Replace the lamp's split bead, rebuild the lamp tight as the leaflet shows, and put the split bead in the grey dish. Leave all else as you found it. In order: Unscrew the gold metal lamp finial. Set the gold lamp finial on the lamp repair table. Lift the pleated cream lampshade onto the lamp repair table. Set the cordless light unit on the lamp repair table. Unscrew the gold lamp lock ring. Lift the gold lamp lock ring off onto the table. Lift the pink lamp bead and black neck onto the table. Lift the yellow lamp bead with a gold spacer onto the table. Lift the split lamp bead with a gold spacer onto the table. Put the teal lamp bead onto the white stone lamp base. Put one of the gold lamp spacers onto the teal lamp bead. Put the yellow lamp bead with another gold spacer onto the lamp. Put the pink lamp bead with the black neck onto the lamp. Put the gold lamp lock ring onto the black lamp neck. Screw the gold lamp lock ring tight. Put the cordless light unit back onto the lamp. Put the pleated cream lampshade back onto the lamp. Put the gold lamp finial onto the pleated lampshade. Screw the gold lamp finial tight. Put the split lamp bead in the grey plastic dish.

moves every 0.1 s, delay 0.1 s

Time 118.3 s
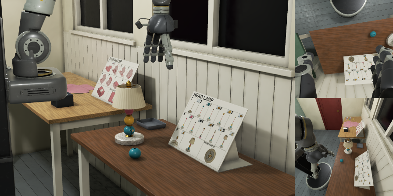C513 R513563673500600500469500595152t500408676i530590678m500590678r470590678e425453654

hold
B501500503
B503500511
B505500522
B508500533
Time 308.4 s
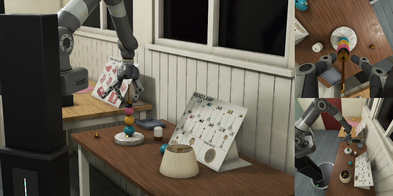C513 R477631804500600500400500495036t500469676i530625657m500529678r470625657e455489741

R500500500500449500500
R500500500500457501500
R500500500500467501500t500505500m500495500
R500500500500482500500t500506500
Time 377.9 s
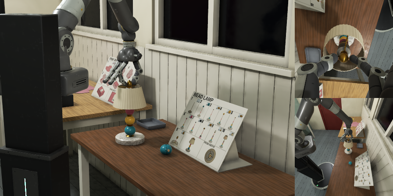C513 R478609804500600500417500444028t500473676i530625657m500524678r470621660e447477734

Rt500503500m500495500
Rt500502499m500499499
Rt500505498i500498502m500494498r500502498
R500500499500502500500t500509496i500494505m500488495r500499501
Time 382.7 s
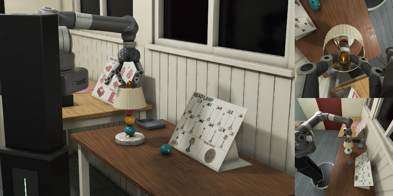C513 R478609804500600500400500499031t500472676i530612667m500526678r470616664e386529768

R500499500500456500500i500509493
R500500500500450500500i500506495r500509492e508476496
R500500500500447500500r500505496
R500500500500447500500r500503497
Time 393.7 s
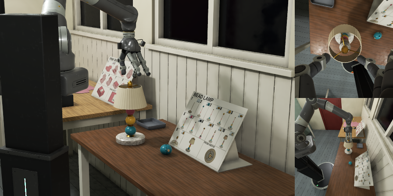C513 R478597804500600500568500427070t500452676i530618663m500546678r470624657e403488753

R500497500500452500500i500505496
R500497500500453500500e514487489
R500497500500452500500
R500497500500452500500
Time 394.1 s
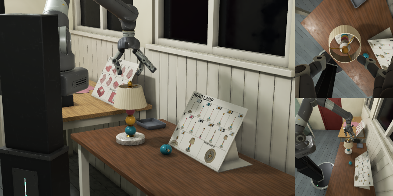C513 R478596804500600500600500494070t500452676i530623658m500546678r470624657e410481748

R501497499500452500500i500502498
R501497499500453500500
R500497500500452500500
R499497500500452500500i500503497e513493492
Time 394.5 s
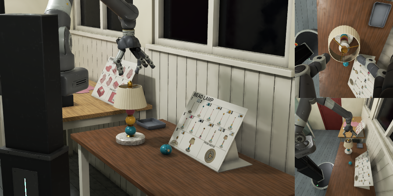C513 R478594804500600500577500564070t500452676i530623659m500546678r470624657e418476742

R500497500500452500500
R500497500500452500500
R501497499500452500500
R501496500500453500500
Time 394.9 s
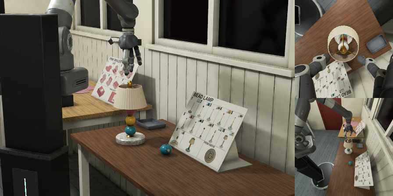C513 R478593804500600500511500599070t500452676i530623659m500546678r470624657e424473738

R500496500499453500500
R500496500499453500500
R500495500500454500500e509497493
R500496500500469501500
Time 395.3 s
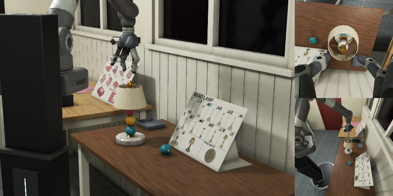C513 R478592804500600500440501580070t500452676i530623659m500546678r470624657e431471734

hold
R501500500500499500500
hold
hold
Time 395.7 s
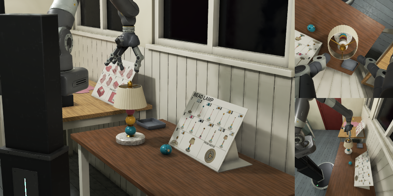C513 R478591804500600500420500560070t500452676i530623659m500546678r470624657e432470733

B500500505
B500500514
B500500525
R498500501 B500500536
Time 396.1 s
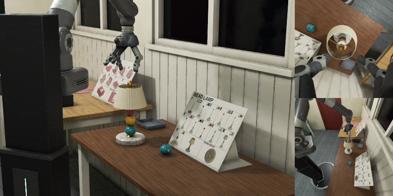C513 R476591805500600500419500559070t500452676i530623659m500546678r470624657e431470733

B500500546
R498500500 B500500555
B500500562
B500500567
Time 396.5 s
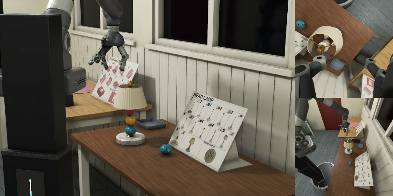C513 R455591814500600500412500548070t500452676i530623659m500546678r470624657e421470736

B500500572
R500500500 B500500575
B500500576
B500500575
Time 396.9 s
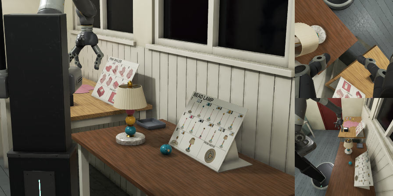C513 R420591821500600500404500527070t500452676i530623659m500546678r470624657e404470738

R500500500 B500500573
B500500569
B500500562
B500500555
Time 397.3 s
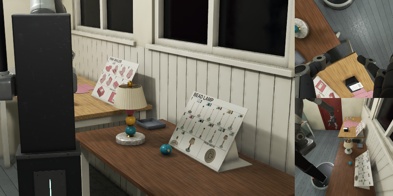C513 R383591820500600500400500505070t500452676i530623659m500546678r470624657e387470735

B500500547
R502500500 B500500537
B500500527
B500500516
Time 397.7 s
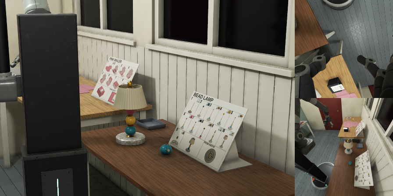C513 R360591815500600500401500490070t500452676i530623659m500546678r470624657e376470732

R502499501 B501500503
B506500489
B513499473
B520499459
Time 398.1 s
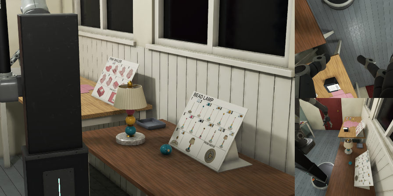C513 R358590815500600500401500488070t500452676i530623659m500546678r470624657e375470732

R501502502 B526499448
R501501501 B531498439
B533498433
R502500501 B533498435
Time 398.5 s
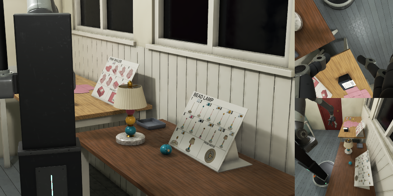C513 R380590831500600500400500504070t500452676i530623659m500546678r470624657e383470747

B532498438
B528498445
B522499456
R499499499 B515499470
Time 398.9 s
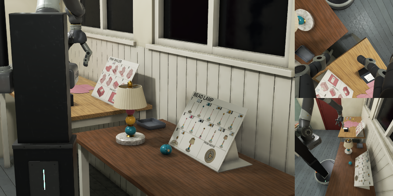C513 R410591847500600500403500524070t500452676i530623659m500546678r470624657e397470763

B507500485
R497499498
hold
hold
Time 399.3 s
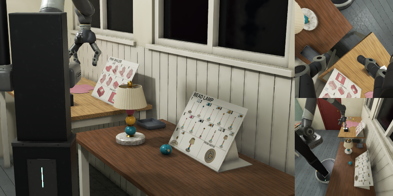C513 R418591850500600500404500529070t500452676i530623659m500546678r470624657e401470767

R501501501
hold
hold
R505502496500501500500
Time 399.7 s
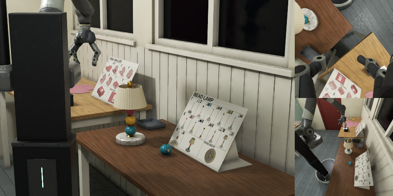C513 R418591850500600500404500529070t500452676i530623659m500546678r470624657e401470767

R512505492
R522505488501503500500
R531504485502505500500
R540501483502506501500
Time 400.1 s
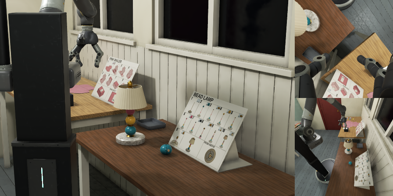C513 R424592847500600500405500531070t500452676i530623659m500546678r470624657e403469766

R546499482502507501500
R549497482502509500500
R549495483502509500500
R548495483503510500500
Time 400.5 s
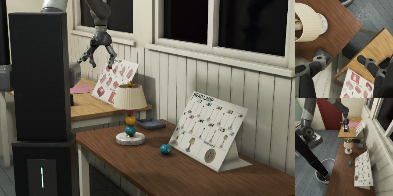C513 R443592839500600504409498542070t500452676i530623659m500546678r470624657e410467762

R549495482503511500500
R549495482503511500500
R548496482503511499500e513500495
R548497480503512499500e512500496
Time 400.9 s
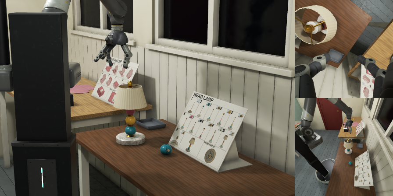C513 R468590830500600509419495558070t500452676i530623659m500546678r470624657e420466758

R547499479503512499500
R547501477503512499500
R546502476503512499500
R544504475503512499500
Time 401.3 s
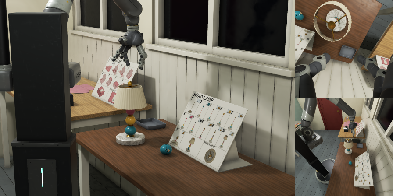C513 R487590822503599513429493570070t500452676i530623659m500546678r470624657e425466756

R543507473503512498500
R541511470503511498500
R538514468503511498500
R534518466503510498500
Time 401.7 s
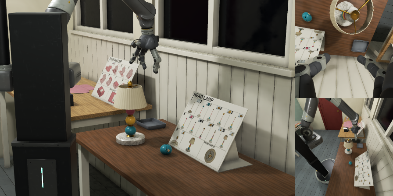C513 R508594807508598516445491583070t500452676i530623659m500546678r470624657e436468753

R530523465502509499500
R525527465502509499500
R521529465502508498500e519509496
R516532464501507498500
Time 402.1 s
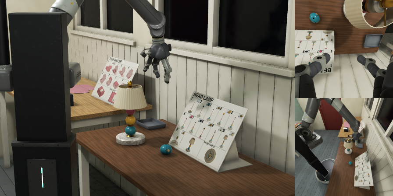C513 R520603794511598518456488589070t500452676i530623659m500546678r470624657e444471751

R512535464501506498500
R508538465
R505539467
R501540469
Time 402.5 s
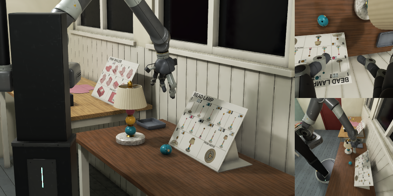C513 R526621776515597518463488592070t500452676i530623659m500546678r470624657e458478746

R498542471
R496543472
R495544474
R494545477
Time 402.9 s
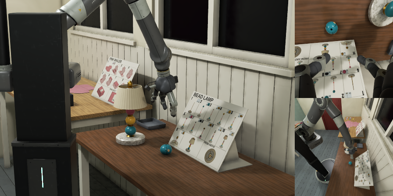C513 R526638765515597518463488592070t500452676i530623659m500546678r470624657e469484738

R493545480
R494541485
R495536489
R497527494
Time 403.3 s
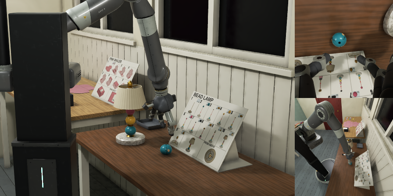C513 R523658756515597518463488592070t500452676i530622659m500546678r470624657e483498726

R499517498
R500508500
R499502500
hold
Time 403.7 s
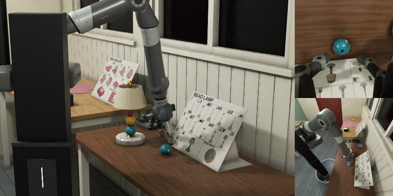C513 R522666754515597519463488592070t500452676i530622659m500546678r470624657e488505721

hold
hold
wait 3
R500499501
hold
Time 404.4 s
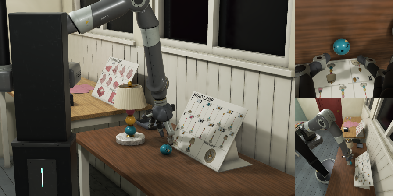C513 R522666754515597519463488592070t500452676i530622659m500546678r470624657e488505721

R500500500
hold
R500503499
R500508499
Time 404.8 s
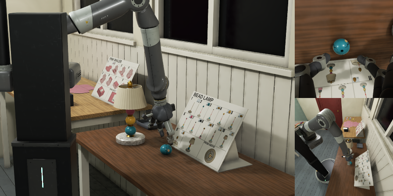C513 R522666754515597519463488592070t500452676i530622659m500546678r470624657e488505721

R500515499
R500521499
R501522499
R500519500
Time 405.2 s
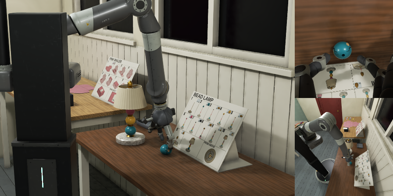C513 R523672754515597518463488592070t500452676i530622659m500546678r470624657e491511719

R500515500
R499511500
R500506500t500508500i500502498m500492500
R500502500t500512500m500488500
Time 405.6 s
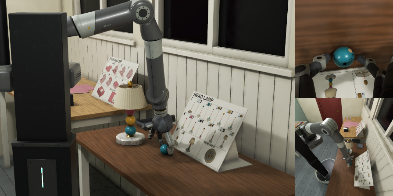C513 R523680754515597519463488592070t500452676i530622659m500546678r470624657e494518718

Rt500512500m500488500
Rt500511500m500489500
Rt500502499m500496499r500499501
Rt500504498i500499501m500490497r500495504
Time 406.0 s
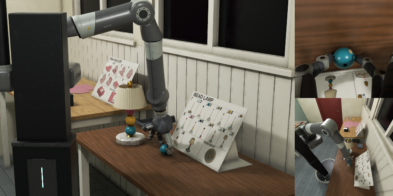C513 R523680754515597519463488592053t500461676i530621660m500537679r470624657e494519718

R500501500t500508498i500495504m500484496r500493506
Ri500492506m500486496r500492506
Rt500511498i500491507m500485497r500492506
R500496500i500492506r500492506
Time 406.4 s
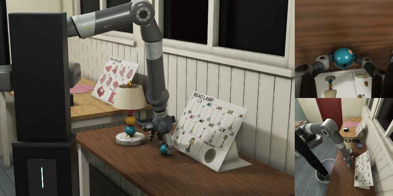C513 R523680754515597519463488592052t500461676i530617664m500536678r470618662e494519718

R500490500i500492505r500492505
R501480502t500510498i500496503r500492505
R502469505i500497502r500492505
R504462512i500496502r500492505
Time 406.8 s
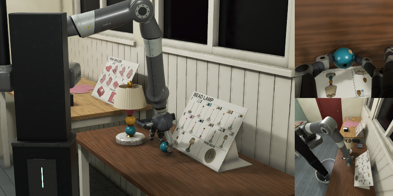C513 R523674754515597519463488592051t500461676i530608670m500536678r470608669e491511720

R507459520i500499501r500492504
R510459527i500499500r500492504e471468546
R511461533i500498501r500493504
R510464539500501500500i500498501r500495503
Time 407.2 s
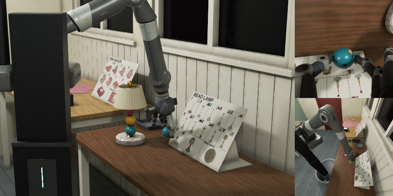C513 R527656764515597519463488592051t500461676i530606672m500536678r470599674e479497737

R508467540i500496502
R508471542
R506474545499501500500
R504477547i500497501
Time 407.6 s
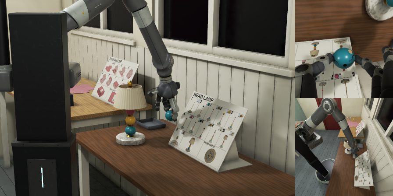C513 R530643780515597519464487592051t500461676i530602673m500536678r470595676e469492751

R502481548500501500500e475504533
R499485549i500497501e477508531
R496488550i500496502e479510529
R494491550
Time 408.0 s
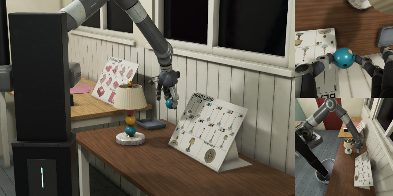C513 R531634801515597519465488593051t500461676i530599675m500536678r470595676e458494766

R492495550500501499500
R489500550
R486504550500501500500
R484508548
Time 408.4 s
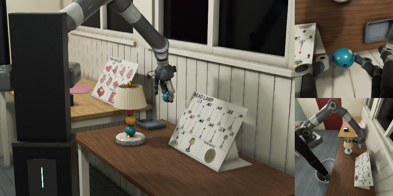C513 R526632827515597518467488593051t500461676i530595676m500536678r470595676e448503780

R482512547
R481516544e485528521
R479520542501501499500e483530521
R477524539
